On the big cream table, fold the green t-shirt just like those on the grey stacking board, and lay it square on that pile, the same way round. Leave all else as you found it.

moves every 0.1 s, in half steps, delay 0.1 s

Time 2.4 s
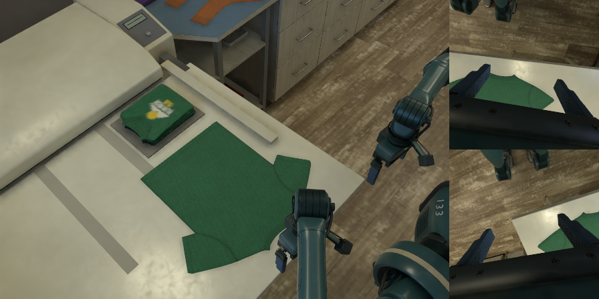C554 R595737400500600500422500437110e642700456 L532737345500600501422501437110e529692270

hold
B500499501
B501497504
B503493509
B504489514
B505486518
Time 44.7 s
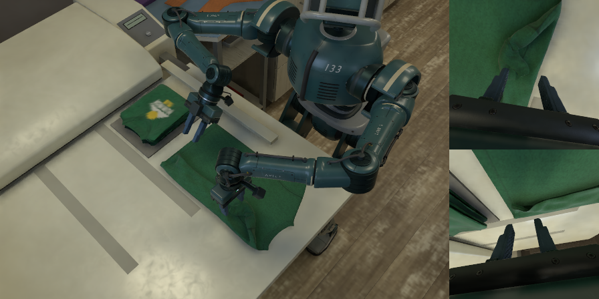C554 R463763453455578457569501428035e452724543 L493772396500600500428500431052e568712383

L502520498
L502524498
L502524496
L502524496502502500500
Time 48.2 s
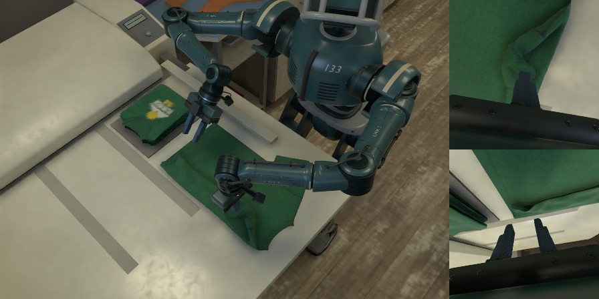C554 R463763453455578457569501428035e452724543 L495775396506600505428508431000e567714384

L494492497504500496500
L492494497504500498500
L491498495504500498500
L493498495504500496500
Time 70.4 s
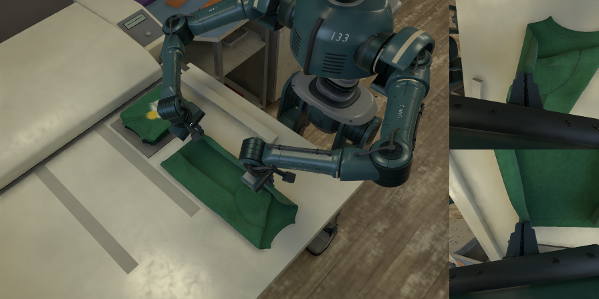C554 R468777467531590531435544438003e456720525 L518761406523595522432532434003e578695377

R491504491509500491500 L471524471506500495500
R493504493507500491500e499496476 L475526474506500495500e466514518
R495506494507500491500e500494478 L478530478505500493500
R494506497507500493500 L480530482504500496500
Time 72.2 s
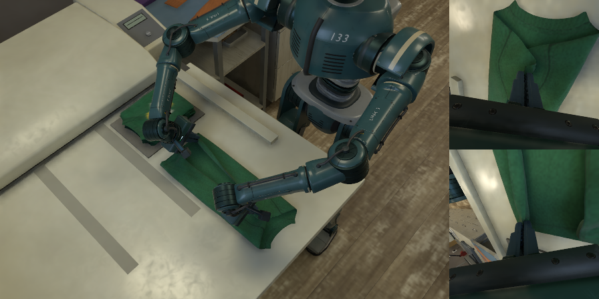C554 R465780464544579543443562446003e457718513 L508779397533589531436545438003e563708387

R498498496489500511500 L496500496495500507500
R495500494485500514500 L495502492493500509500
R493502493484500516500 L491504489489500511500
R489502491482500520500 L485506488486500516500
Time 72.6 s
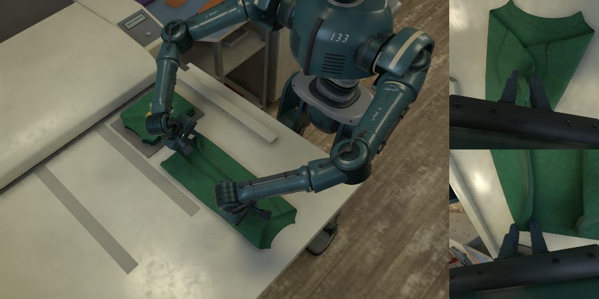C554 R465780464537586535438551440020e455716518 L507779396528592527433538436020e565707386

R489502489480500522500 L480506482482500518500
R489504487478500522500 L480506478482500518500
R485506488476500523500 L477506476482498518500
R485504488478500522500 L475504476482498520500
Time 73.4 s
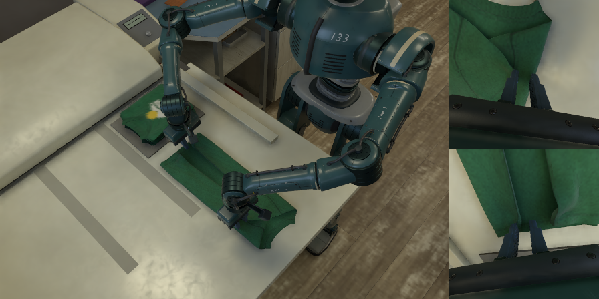C554 R459781458507600506428509431020e453713530 L497781386503600502428504431020e568703383

R489484491491500509500 L480484480496500504500
R493470493494500505500 L484470486
R498458496498500502500 L491458495
R502450502 L496450502
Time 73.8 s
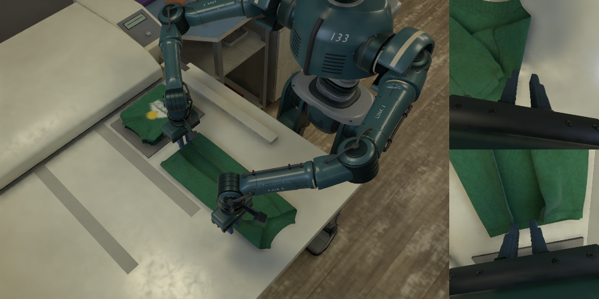C554 R457776456501600500428500431020e453710531 L493776382500600500428500431020e566700384

R507450505 L499450506
R507458507 L499456510
R505474506 L501474508
hold
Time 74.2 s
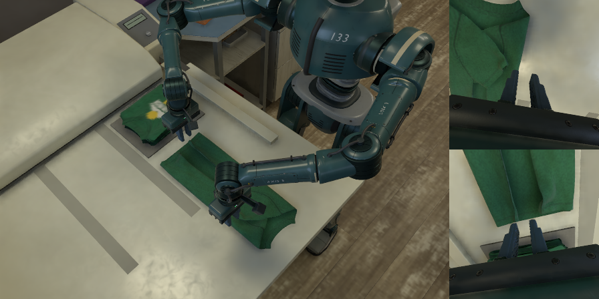C554 R458766457500600500428500431020e452707533 L492766384500600500428500431020e567696383

hold
hold
R502502500498506500512 L496502504500508500512
R504502502496514500500 L493502509500516500500
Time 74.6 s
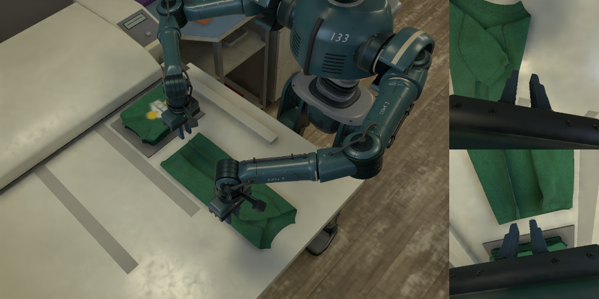C554 R459766458500600499426500432026e452707533 L492766384500600500426500432021e567696383

R504502504496520500500 L491502511500518500500e490494505
R503504506498522500500e499496510 L491502511500520500500
R505504506496522500500 L493502509500522500500
R505502506494522501500 L493502511500524502500
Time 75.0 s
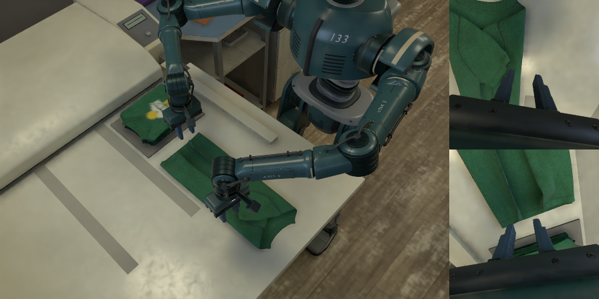C554 R459767458500600496416498445032e452707535 L491766387501600500417500445032e565695385

R507506505496524500500 L491504513500526502500
R507506505496528500500 L488504515500528500500
R507504505494530501500 L488504515500528500500
R507504507494530501500 L490502515500530500500
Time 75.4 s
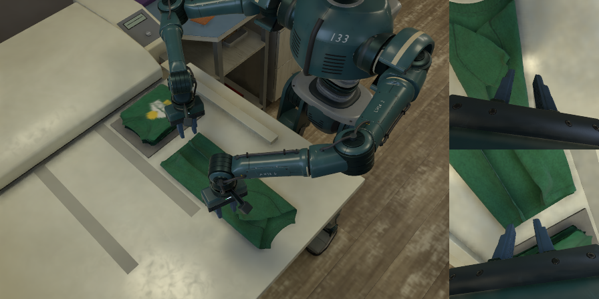C554 R461768460499600493407496464032e453708539 L488767390500600500407500463032e563697386

R507504507494530501500 L490502515500532500500
R507506505494530501500 L488504515500532500500
R507506507494532501500 L488504515500532500500
R507506507494534501500 L486504518500532500500
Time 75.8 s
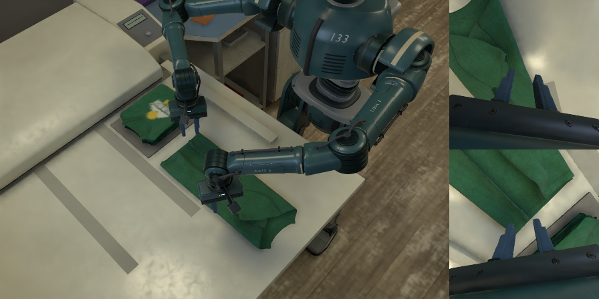C554 R462769461496599489401495487032e453709542 L486767393501600500401501487032e560698388

R507504507494534501500 L486504518500532502500
R507506507494532501500 L488504517500534502500e489498509
R507506507494532501500 L488504517500534500500e483496514
R507504507494532501500 L488502517500532500500
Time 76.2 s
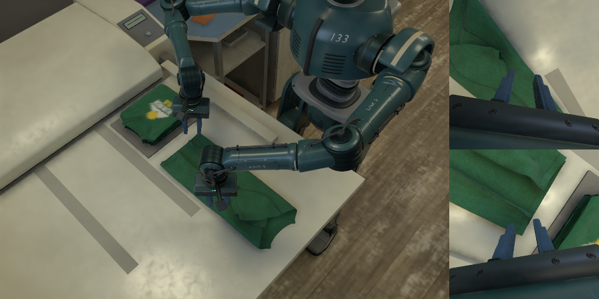C554 R464770463493599486401495513032e454710545 L483768397500600500401500513032e557698391

R509506507494532501500 L488504517500532500500
R507506505494532501500 L488504515500532500500
R507504505494532501500 L488502515502532500500
R507504507494530501500 L488502515500530502500
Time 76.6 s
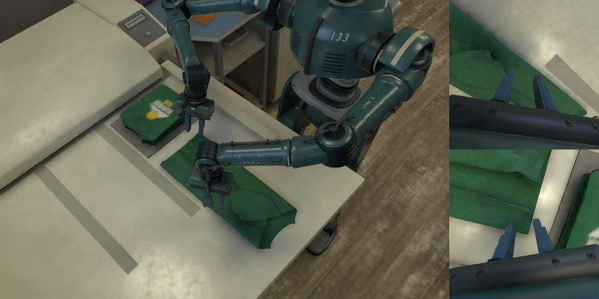C554 R466772464489598483407496538032e455711547 L480769401501600500407501538032e554699394

R507504507494528501500 L490504515500528502500
R505504506496528500500 L490504515500528500500
R505504506496526500500 L489502513500526500500
R507504505496524500500 L489502511500524500500
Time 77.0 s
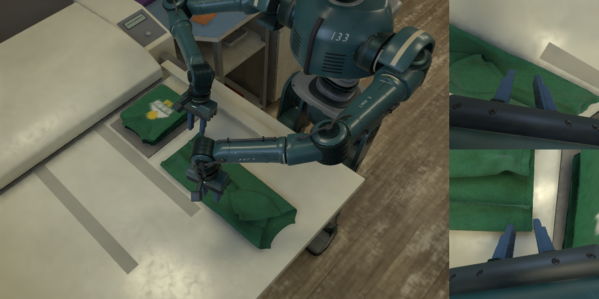C554 R467773466485597483418498557032e455712548 L478770404500600500418500557032e552700396

R505504506496522500500 L491502511500522500500
R504504504496520500500 L493502511500522500500
R504502504496518502500 L493502509500520502500
R504502502496516500500 L493502509500516502500
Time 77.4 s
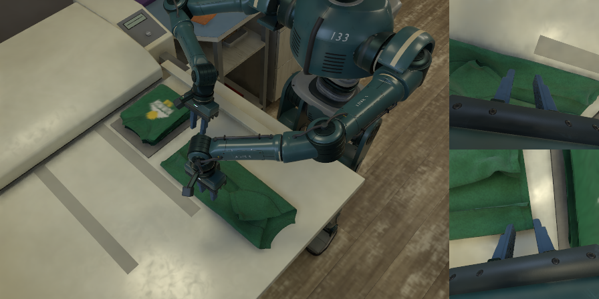C554 R468773467482597482428499569032e456713549 L476770407500600500428500570032e550701398

R502502502498510500500 L497502506500508500500
hold
hold
L500500498500500500500
hold
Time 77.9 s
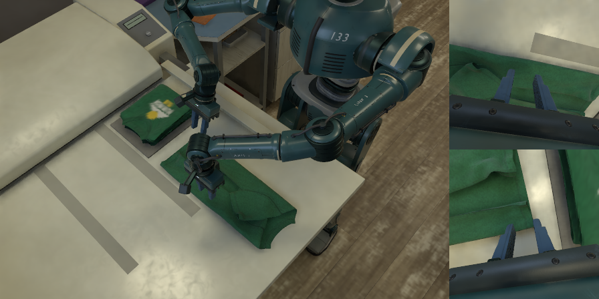C554 R468774467481597482431500572032e456714549 L475770407500600500431500572032e550702399

hold
hold
R502500498
R504500496 B500498500
R504500496 B500497500
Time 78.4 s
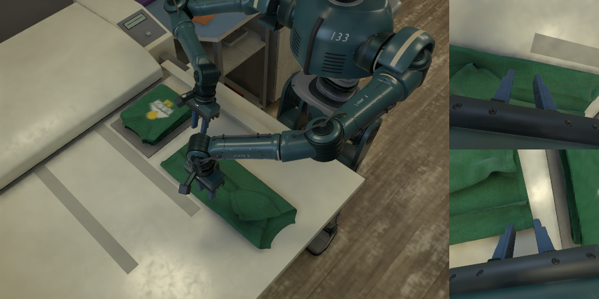C554 R468774467481597482431500572032e456714548 L475770407500600500431500572032e549702399

R504500496 B500495500
R507500491 B500494500
R509500489 B500493500
R511500489 B500492500
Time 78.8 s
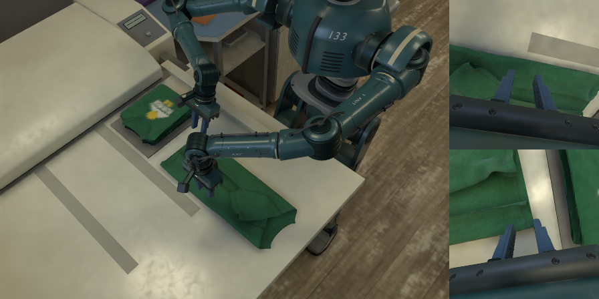C554 R468774467481597482431500572032e454715548 L474770409500600500431500572032e548702401

R513500489e496500478 B500491500
R515500486 Le498494500 B500490500
R516500484 B500489500
R516500482 B500488500
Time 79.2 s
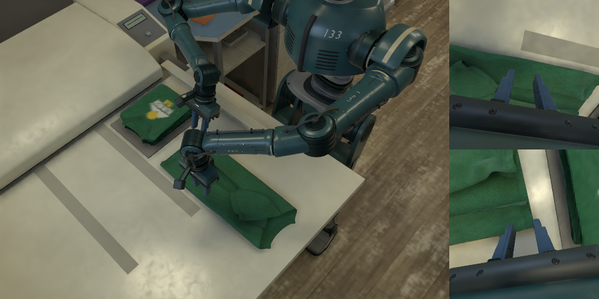C554 R468773467481597482431499572032e450715546 L471770412500600500431500572032e544701404

R518502482 B500488500
R518500482 B500487500
R520500480 B500486500
R520500478 B500485500
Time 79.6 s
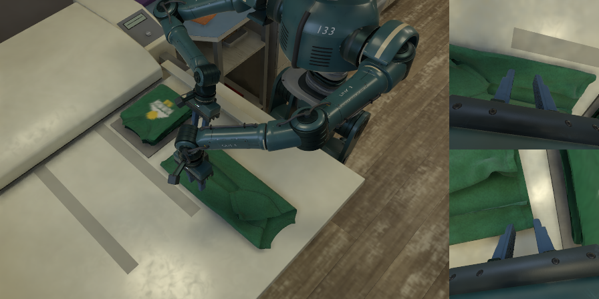C554 R468774467481597483431499572032e446718544 L467770416500600500431500572032e540701408

R520500478 B500484500
R522500478 B500484500
R524500477 B500484500
R524500477 B500484500
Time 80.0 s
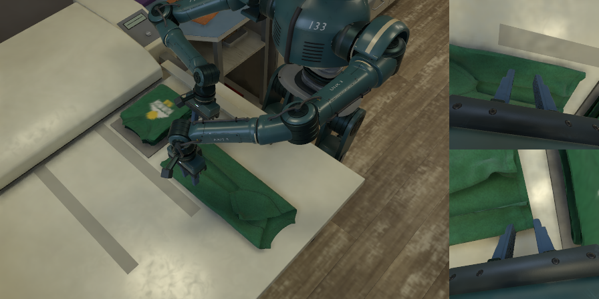C554 R468774467481597483431499572032e441720542 L462770421500600500431500572032e535701413

R522500476 B500484500
R522500476 B500483499
R524500477 B500483499
R522500478 B500484500
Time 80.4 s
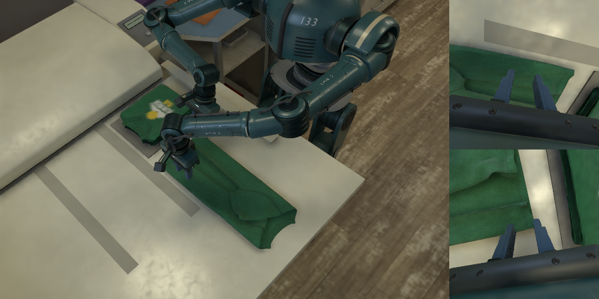C554 R468774467481597483431499572032e438722540 L457770427500600500431500572032e530701419

R522500476 B500484500
R522500476 B500484500
R520500480 B500485500
R520500480 B500486500
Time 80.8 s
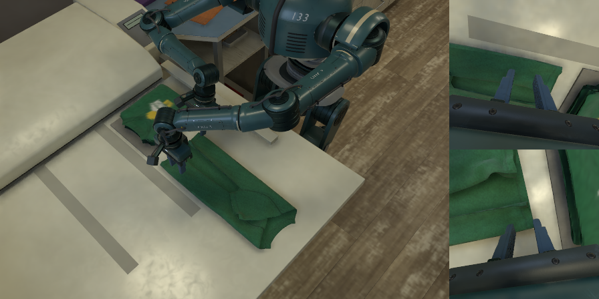C554 R468774467481597483431499572032e435723538 L452770432500600500431500572032e525701424

R522500480 B500486500
R520500482e505498475 B500486500
R516500482 B500487500
R514500482 B500489500
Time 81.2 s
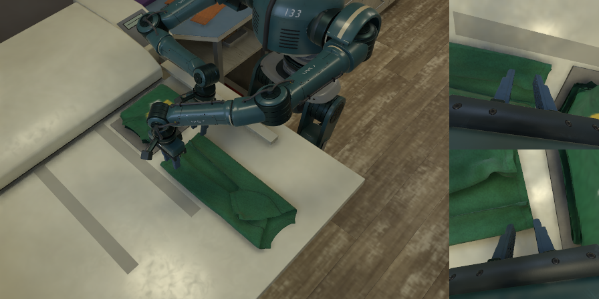C554 R468774468481597483431499572032e432724537 L447770436500600500431500572032e521701428

R514500484 B500490500
R515500486 B500490500
R513500489 B500491500
R511500489 B500492500
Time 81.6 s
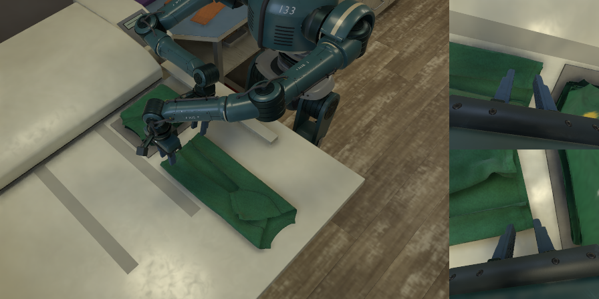C554 R468774468481597483431499572032e431724536 L444770439500600500431500572032e518701431

R509500489 B500494500
R507500491 B500495500
R506498495 B500496500
R504500498 B500497500
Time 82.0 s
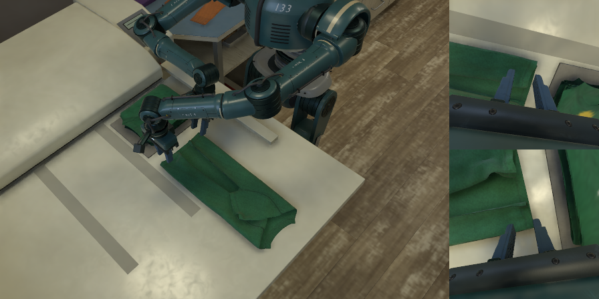C554 R468774467481597483431499572032e430725535 L442770441500600500431500572032e516701433

R502500498
hold
hold
R500506500 L500510500
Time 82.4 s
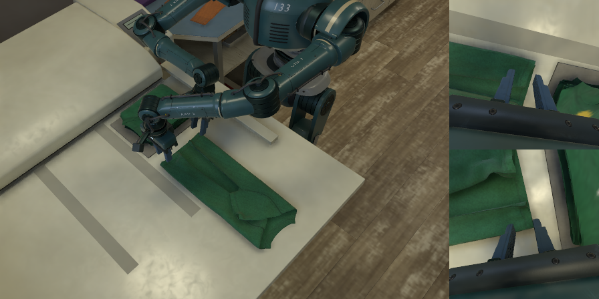C554 R468774467481597483431499572032e430725535 L442770442500600500431500572032e516701433

R500514498 L500522502
R502520498 L502530504
R502522498 L502532502
R502522498 L502534502
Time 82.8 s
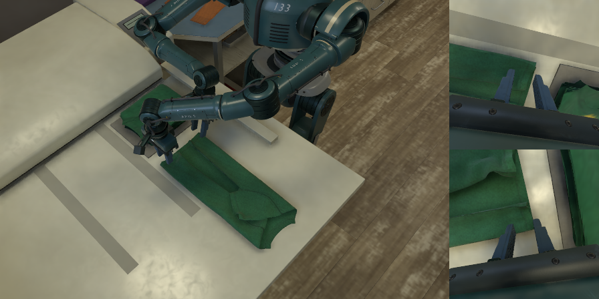C554 R468777467481597483431499572032e431726535 L442775442500600500431500572032e516704434

R502520496 L502534504
R502518496498500498500 L502532504
R500514498 L500524502
R498508500 L500514500
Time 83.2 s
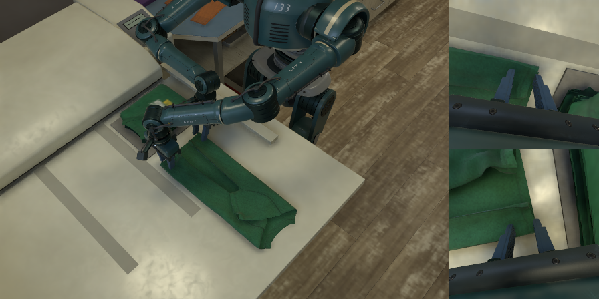C554 R468781466481597482431500572032e432728536 L443782443500600500431500572032e515708435

R500504500
hold
hold
hold
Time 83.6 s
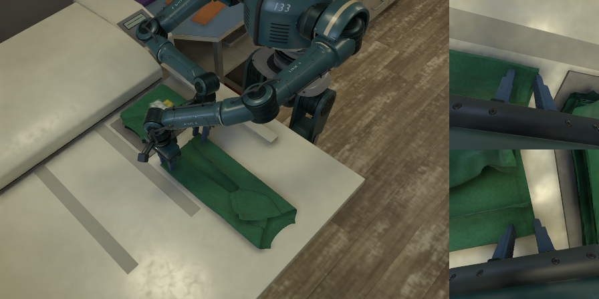C554 R468782466482597482431500572032e432728536 L442783443500600500431500572032e515709435

R500502500 L500502500
R500504500 L500506500
R500506500 L500508500
R500508500 L500506500
R500508500 L500506500
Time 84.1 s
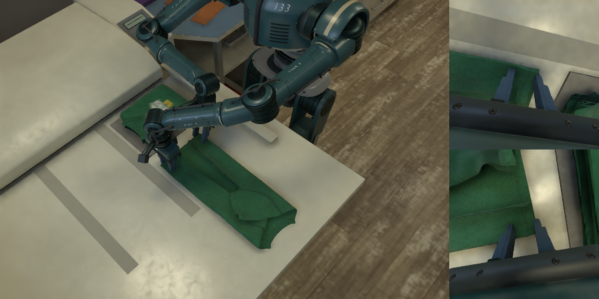C554 R468783466482597482431500572032e432729536 L442785443500600500431500572032e515709436

R500506500 L500508500
R500506500 L500508500
R500508500 L500506500
L500506500500500500497
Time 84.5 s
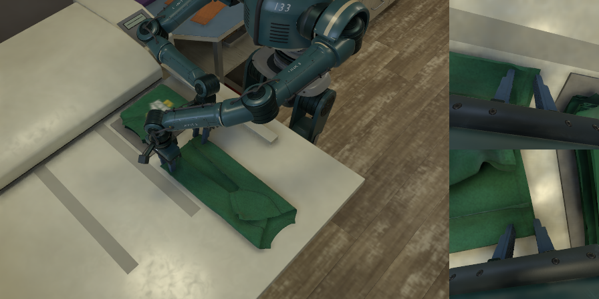C554 R468784466481597482431500572032e432729536 L442785443500600500431500572032e515710436

L500506500500500500490
L500506500500500500490
L500506500500500500509
hold
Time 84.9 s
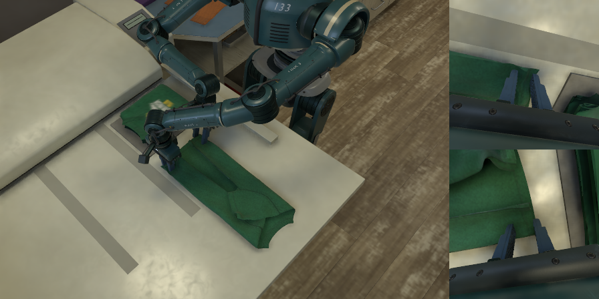C554 R468784466481597482431500572031e432729536 L442786443500600500431500573024e515710436

hold
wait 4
L502508500
R502506500500500500495 L502508498500500500494
R504506498 L506506495
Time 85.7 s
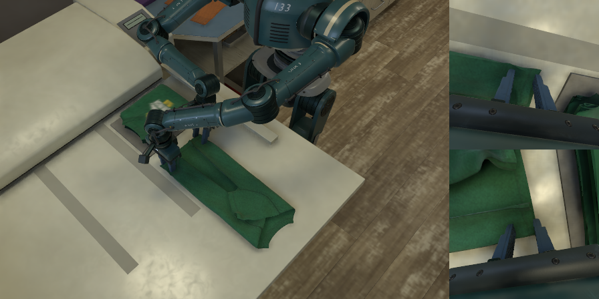C554 R468784466481597482431500572031e432729536 L442786443499600500431500573032e515710436

R506506495502500500490 L508508495502500498490
R506506495 L506508495
R504506496500500500496 L504506496500500500496
R502506496 L505508493
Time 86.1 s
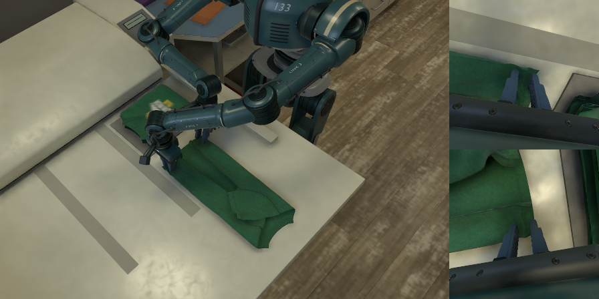C554 R469784465481597482431500572017e433730534 L443786442500600500431500573017e516710435

R504508496500500500494 L506508495500500500494
R504506496 L506508495
R504506498502500500497 L505508493500500498497
R504508496 L505508493
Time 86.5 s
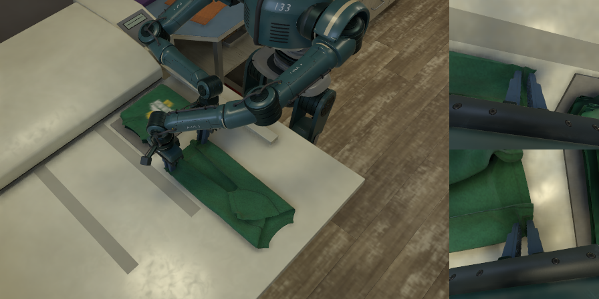C554 R470784464481596482431500572007e434730533 L444786441499600500431500573008e517710434

R502506496500500498495
L504508496
hold
R500508500
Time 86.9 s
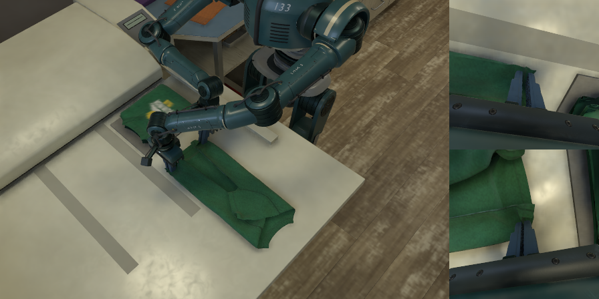C554 R470784464481597482431501572002e434730533 L445786440500600500431500573008e517710434

L502506498500498500495
L502508498
hold
R498506500
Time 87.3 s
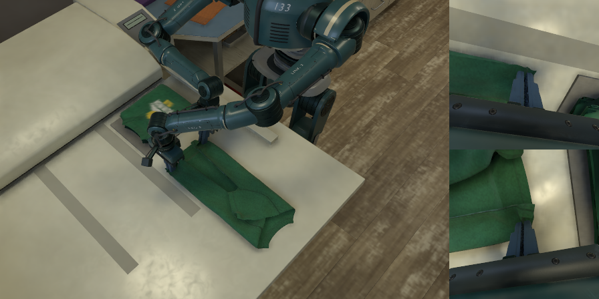C554 R471784464481597482431501572002e434730533 L445786440500600500431500572004e518710433

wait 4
R498508500
hold
hold
R500500500502500502500 L504498498502502502500
R504490496504500504500 L506490495504502502500
R507482491507500505500 L505482493504500504500
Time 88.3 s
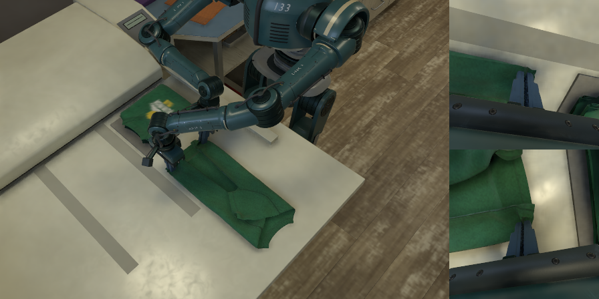C554 R471783463480597483431498572002e434729531 L445785440499600501431498573003e519709431

R507474491507500505500 L507474493505500506500
R509472491507500505500 L509470491507500505500
R511470489507500505500 L511470489507500505500
R513468487507500505500 L513468487507500507500
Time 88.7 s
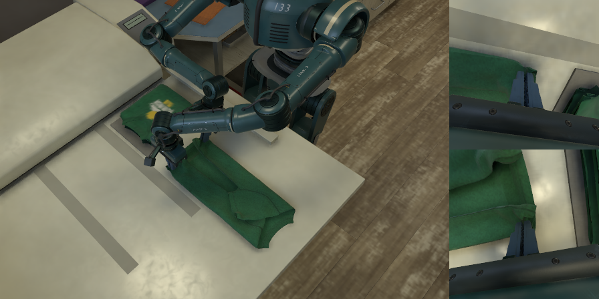C554 R473777461476596488431492572002e437726525 L447779438495600505431493572003e524707426

R514468484507500507500 L515468486509500507500
R516468484507500507500e516468458 L516468484509500507500
R516470482507500507500e516456456 L516468484507500507500
R516470482507500507500e516452458 L516470484507500505500
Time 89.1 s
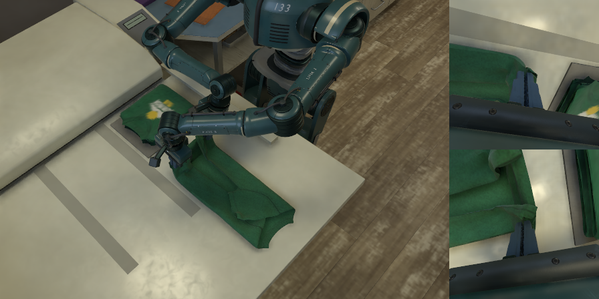C554 R476770458471595493432484571002e440720516 L451771434489599511432484572003e531704419

R518472482507500505500e518452460 L516472484507500505500
R516474482507500505500e518452464 L518476482507500505500
R516478484507500505500e521456468 L516478482507500505500
R515480486504500504500e519464474 L515480486504500504500
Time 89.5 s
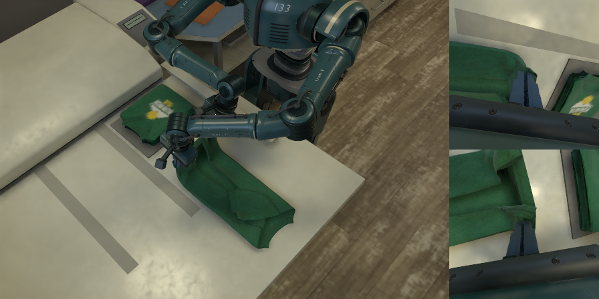C554 R480764454467594498433477570002e445709508 L455766430485598516433478571003e538702415

R513484487502500504500e518470478 L513484489504500504500
R507492493502500502500 L507492493
hold
hold
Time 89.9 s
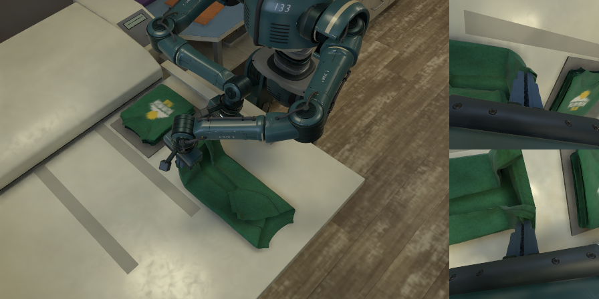C554 R482762452465594500433475570002e447705505 L456763429484597518433476570003e541702413

hold
L500500500
hold
B500503500
B500508500
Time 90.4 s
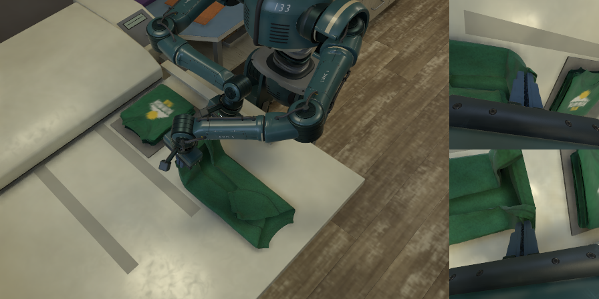C554 R482762452465594500433476570002e447705505 L456763429484597518433476570003e541702413

B500514500
R502500498 B500519500
B500523500
B500527499
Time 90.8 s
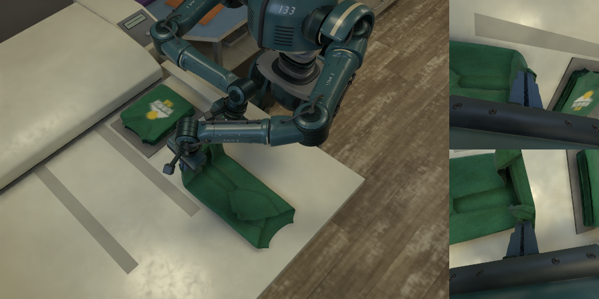C554 R487762448465594500433476570002e453705499 L461763424484597518433476570003e547702408

B500530499
B500533500
B500534500
B500535499
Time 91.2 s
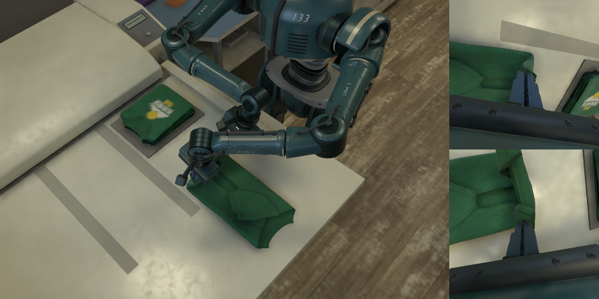C554 R496762438465594500433476570002e463705489 L471763414484597518433476570003e556702397

B500536499
B500536500
B500534500
B500532500
